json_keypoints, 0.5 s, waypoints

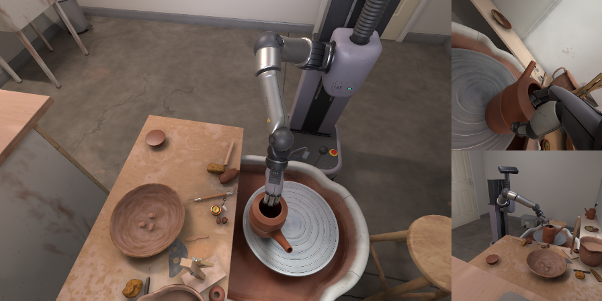R 615 -232 101, 0 0 -100, 100 0 0, 31, tips 13 17 105, 18 61 106, 3 61 105, -10 61 102. Camera 935 -310 819, -54 -13 -83, -19 98 -2
{"arm": {"points": [614.6, -231.8, 221.3, 589.4, -231.9, 101.3, 640.5, -231.9, 101.4], "thumb": [12.6, 17.2, 104.7], "index": [17.6, 60.8, 105.7], "middle": [3.4, 61.0, 105.5], "ring": [-10.5, 61.2, 102.4]}}

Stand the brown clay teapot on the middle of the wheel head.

{"arm": {"points": [614.8, -232.1, 220.6, 600.7, -232.3, 100.6, 629.7, -232.2, 100.7], "thumb": [12.6, 29.5, 103.8], "index": [17.6, 48.2, 104.8], "middle": [3.4, 50.5, 105.5], "ring": [-10.5, 47.7, 102.4]}}
